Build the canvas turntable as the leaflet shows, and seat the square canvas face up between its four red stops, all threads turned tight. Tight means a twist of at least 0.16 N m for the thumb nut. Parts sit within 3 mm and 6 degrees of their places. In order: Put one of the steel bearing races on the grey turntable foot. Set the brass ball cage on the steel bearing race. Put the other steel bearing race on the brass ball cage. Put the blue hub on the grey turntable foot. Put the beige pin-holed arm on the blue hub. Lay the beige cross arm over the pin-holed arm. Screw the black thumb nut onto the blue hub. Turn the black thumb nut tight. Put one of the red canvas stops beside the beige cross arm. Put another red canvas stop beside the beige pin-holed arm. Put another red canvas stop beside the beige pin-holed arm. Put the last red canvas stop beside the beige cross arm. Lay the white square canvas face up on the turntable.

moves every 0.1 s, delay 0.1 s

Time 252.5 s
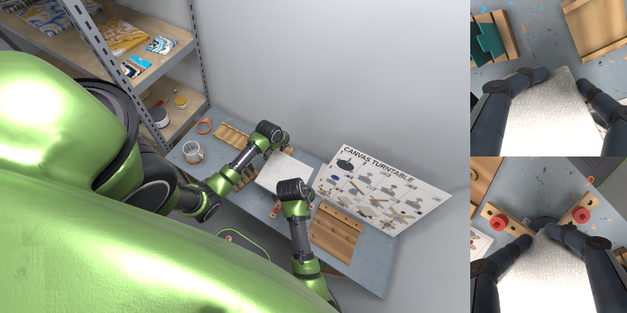C562 R558698303499600500402499481026t500472645i512504646m488527646e548650215 L543697364499600501592500540048t500541645i512493646m488458646e467648293

hold
hold
hold
hold
hold
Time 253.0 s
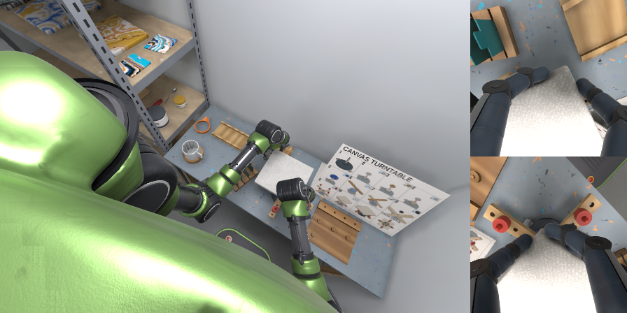C562 R559698302500600499402500481026t500472645i512504646m488527646e550650213 L544698362500600501592500540048t500541645i512493646m488458646e470648291

hold
hold
hold
hold
R500502498 L501504491
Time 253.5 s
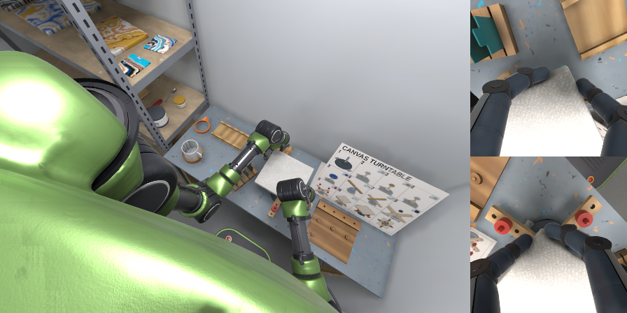C562 R558698302500600500402500481026t500472645i512504646m488527646e549650214 L543697363499600501592500540048t500541645i512493646m488458646e469648292

R502507491 L504508484
R506514481 L508516474
R507519474 L510521468
R507519475 L509521468
R505515481501500500500 L507516474499500499500
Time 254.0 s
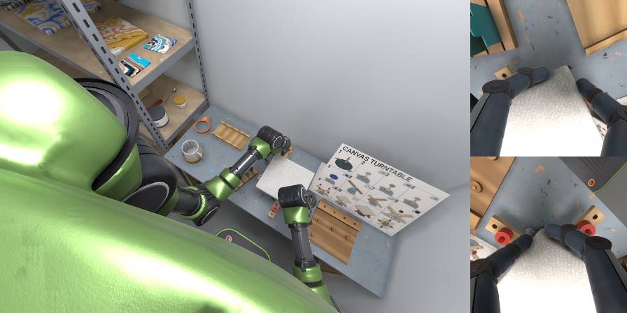C562 R560702297500600500402500481026t500472645i512504646m488527646e550649207 L545702357499600501592500540048t500541645i512493646m488458646e468648289

R503509490 L504510483
hold
hold
L501500496
hold
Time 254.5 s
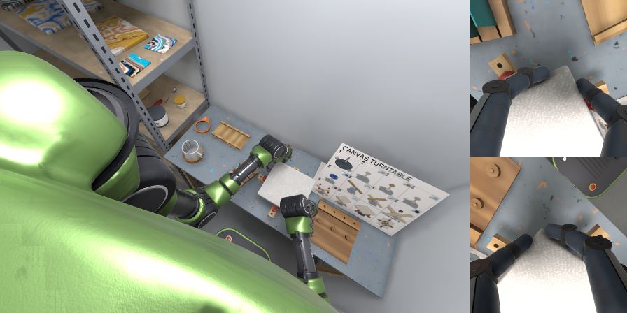C562 R562706291500600500402500481026t500472645i512504646m488527646e550648202 L547706352500600501592500539048t500541645i512493646m488459646e466649287

hold
Li500506498
R499499503 L501501496
R500501503 L502502496
R500503503 L502504496
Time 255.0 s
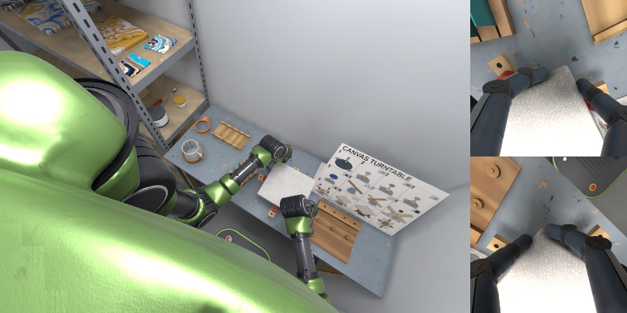C562 R562706291500600500402500481026t500472645i512504646m488527646e550648202 L547707352500600501592500539048t500541645i512493647m488458646e466649287

R500504503 L502505496
R500505503 L501506496
R499505503 L501506496
R499505503 L501506496
R498505503 L501506496
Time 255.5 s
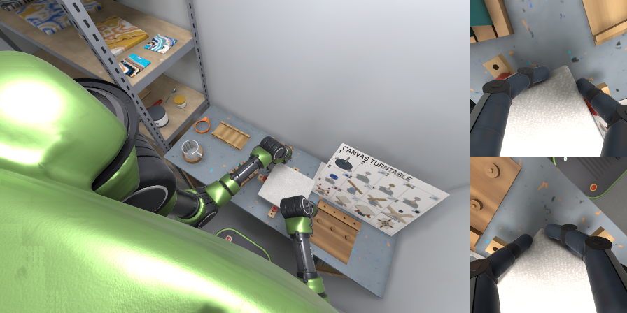C562 R563709291500600499402500481026t500472645i512504646m488527646e550648202 L547709352500600500592500539048t500541645i512493647m488459646e467649287

R499505503 L500506496
R499506503 L500507496
R499506503 L500507496
R498505503i500495498 L500506496
R498503503 L501504496
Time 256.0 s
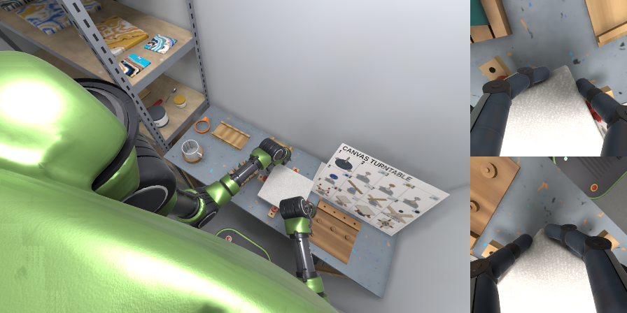C562 R563712291500600499402500481026t500472644i512504646m488527646e550648202 L547712351500600500592500540048t500541645i512493647m488459646e467649287

R498501503 L501503496
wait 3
Rt500505499i500497499m500495499 Lt500494500i500503499m500505500
Rt500500501i500499500m500499500 Lt500499500i500501500m500500501
Rt500498500i500502500m500502500 Lt500501500i500498500m500498500
Rt500498500i500503500m500503500 Lt500502500i500497500m500497500
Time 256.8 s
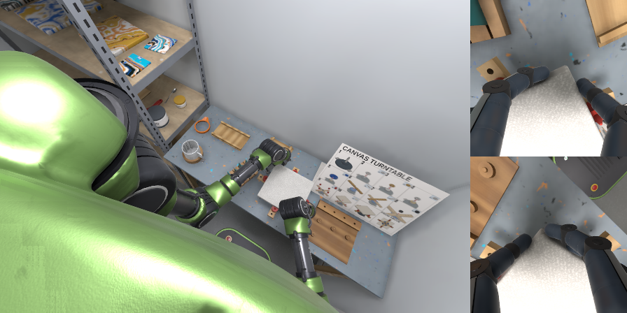C562 R563713291500600500402500481028t500471645i512504646m488528646e550648202 L548713352500600500592500539050t500542645i512492647m488458647e467649287

Rt500497500i500504500m500504500 Lt500503500i500496500m500496500
Rt500493500i500513500m500508500 L500500497t500507500i500487500m500492500
Rt500482500i500530500m500518500 Lt500517500i500474499m500483499
Rt500476499i500539499m500525499 Lt500518500i500464499m500482499
R499496499t500485500i500529500m500514500 L500496499t500508500i500467499m500491499
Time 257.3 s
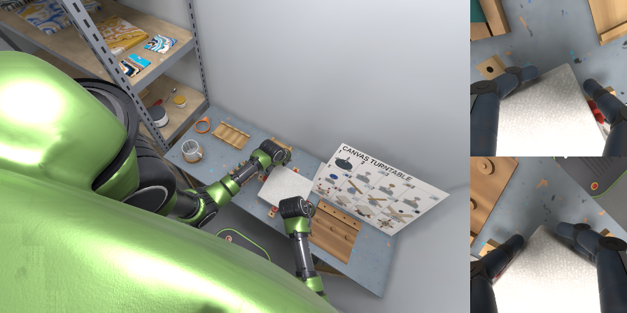C562 R562713292500600500402500481057t500458645i512524647m488541646e550649203 L548713351500600500592500540077t500554646i512475647m488445647e467649287

R500492499t500497500i500515500m500502500 L499492499t500498500i500480500m500498500
R500484498t500506500m500494500 L499486500t500493500i500492500m500503500
R500478496m500494500 L499480501t500492500m500505500
R499471488t500504500 L497473506m500506500
R500467478 L495467512t500497500m500507500
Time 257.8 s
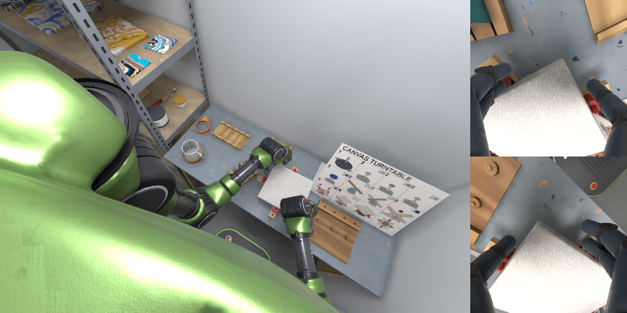C562 R562707292500600501402500481076t500453645i512545647m488546646e550648202 L548709351500600500592500540090t500553645i512450647m488442646e466649287

R500463465 L492462521m500506500
R501462457 L490459528
R501462452 L488459531
R501465454 L488462531
R500472463 L490470525
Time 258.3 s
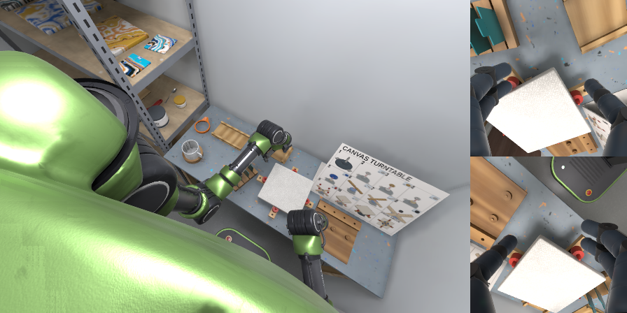C562 R563692276500600501402500481075t500454645i512545647m488546646e551645189 L544693361500600500592500540086t500552645i512450647m488449646e469648291

R500480474 L493479518
R500489485 L496489509
L498494504
hold
hold
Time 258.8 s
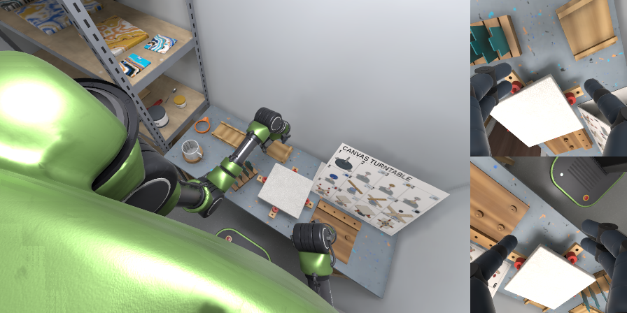C562 R563685268500600501402500481075t500454645i512545647m488546646e552641179 L542686367500600500592500540086t500552645i512450647m488449646e471647296

hold
hold
hold
R498500500
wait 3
R495504501
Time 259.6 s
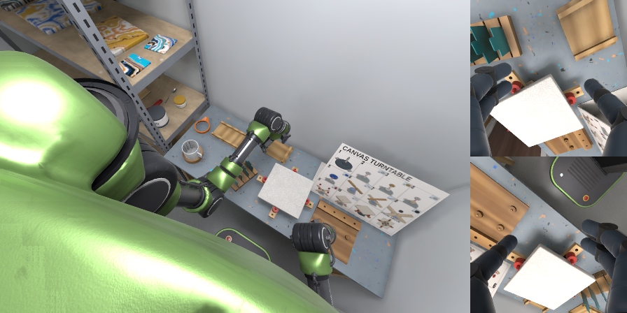C562 R563686268500600500402500481075t500454645i512545647m488546646e552641179 L542686367500600500592500540086t500552645i512450647m488449646e471647296

R490509505
R481518511
R474526516
R468533521
R465536523
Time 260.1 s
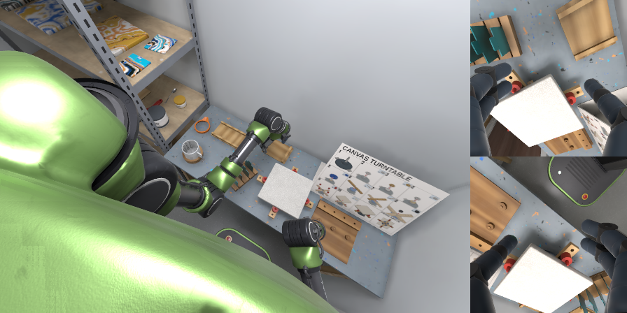C562 R556692272500600500402500481075t500454645i512545647m488546646e555643183 L542686368500600500592500540086t500552645i512450647m488449646e471647296

R463538524500499500500
R462538524
R464538523
R467536522
R474534519
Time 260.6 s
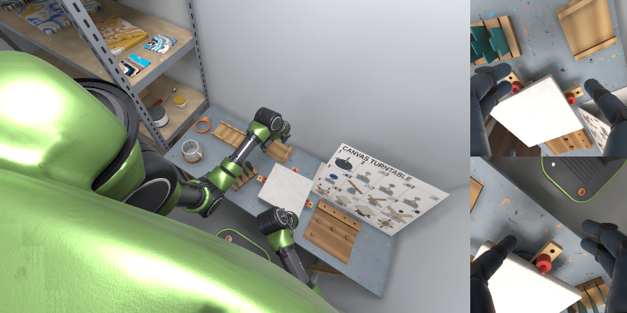C562 R542709282501600500402501480075t500454645i512545647m488546646e557647198 L542686367500600500592500540086t500552645i512450647m488449646e471647296

R480531515
R487526511
R493521507
R497514503
R499509500
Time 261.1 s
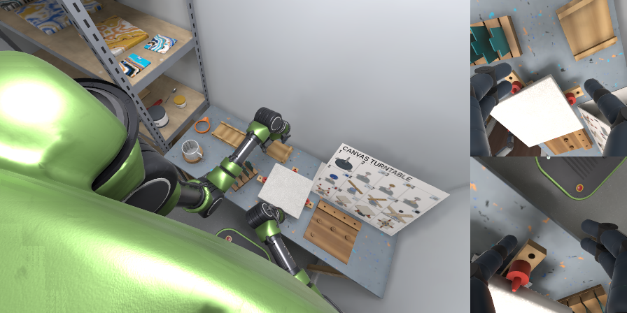C562 R535721288500600500402500480075t500454645i512545647m488546646e554649208 L542686367500600500592500540086t500552645i512450647m488449646e471647295

hold
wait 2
R499500500
R498500501
R496500501
R495499501
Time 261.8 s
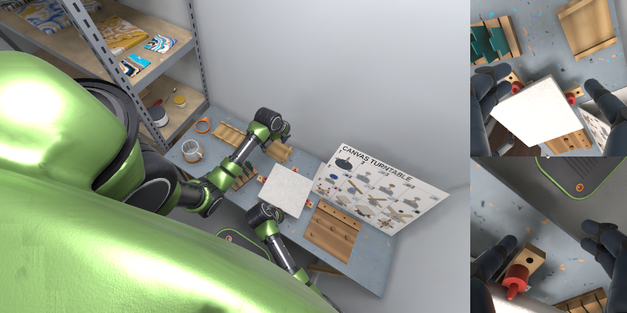C562 R534722288500600500402500480075t500454645i512545647m488546646e554649209 L542686367500600500592500540086t500552645i512450647m488449646e471647296

R495499501
R496499502
R497500501
R497500501
R497500500
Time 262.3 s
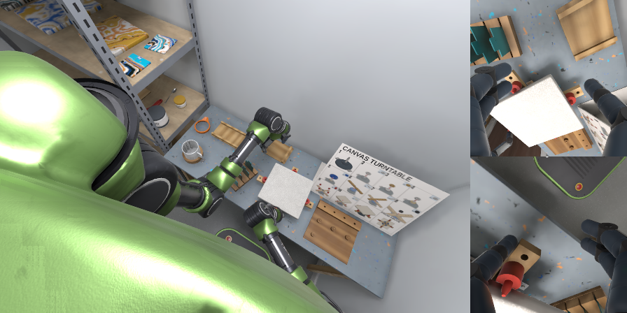C562 R533722289500600500402500480075t500454645i512545647m488546646e553649210 L542686367500600500592500540086t500552645i512450647m488449646e471647296

R497500501
hold
hold
R499499500
hold
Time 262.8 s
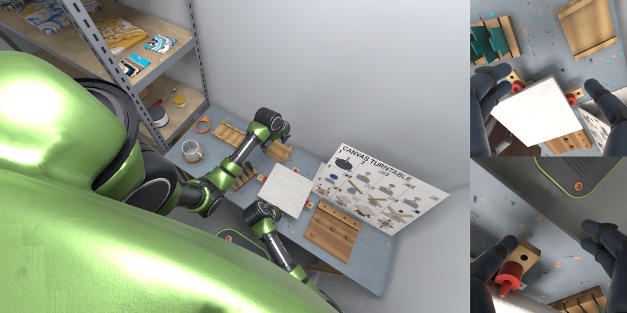C562 R532722290500600500402500480075t500454645i512545647m488546646e553649211 L542686367500600500592500540086t500552645i512450647m488449646e471647296

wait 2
R501499497
R503498495
R506492490
R509485487
R510473483
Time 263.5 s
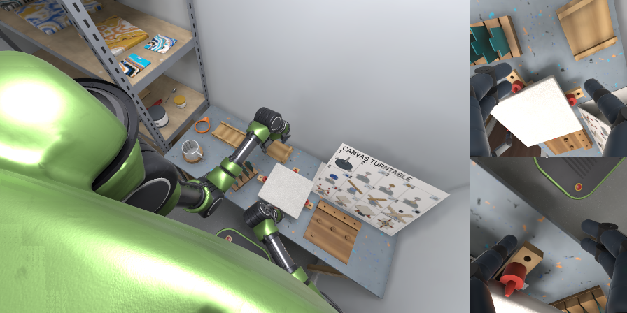C562 R533721288500600500402500480075t500454645i512545647m488546646e554649209 L542686367500600500592500540086t500552645i512450647m488449646e471647295

R512463480
R512454477
R513449475
R512448474
R512450476
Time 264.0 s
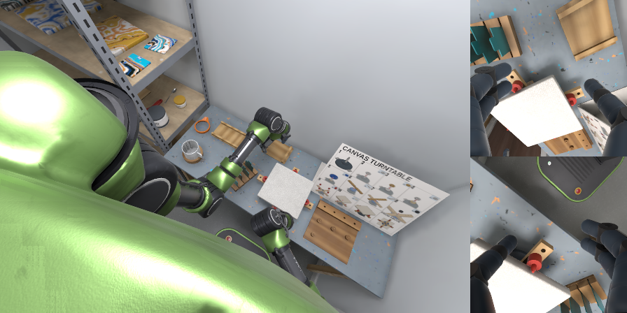C562 R538704280500600501402500480075t500454645i512545647m488546646e558647199 L542686367500600500592500540086t500552645i512450647m488449646e471647296

R510460480
R507471486
R503484491
hold
hold
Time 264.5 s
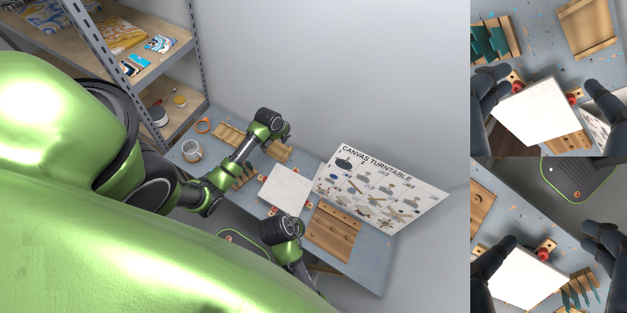C562 R542690273500600501402500480075t500454645i512545647m488546646e562645193 L542686367500600500592500540086t500552645i512450647m488449646e471647296

hold
hold
hold
hold
hold
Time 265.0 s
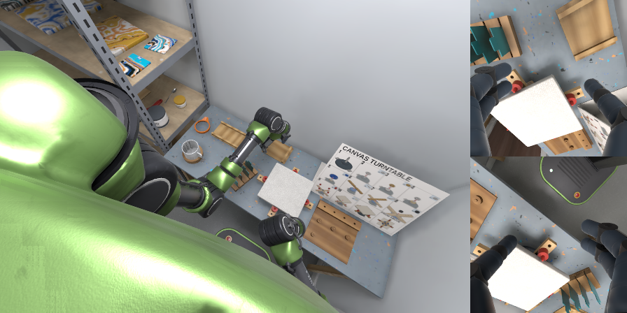C562 R542690273500600500402500480075t500454645i512545647m488546646e562645192 L542686367500600500592500540086t500552645i512450647m488449646e471647296

hold
hold
hold
hold
hold
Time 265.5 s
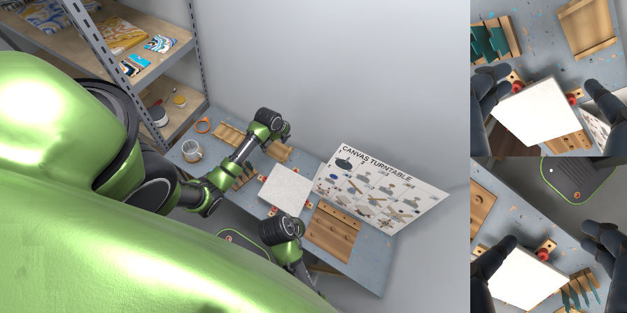C562 R542690273500600500402500480075t500454645i512545647m488546646e562645192 L542686367500600500592500540086t500552645i512450647m488449646e471647296

done
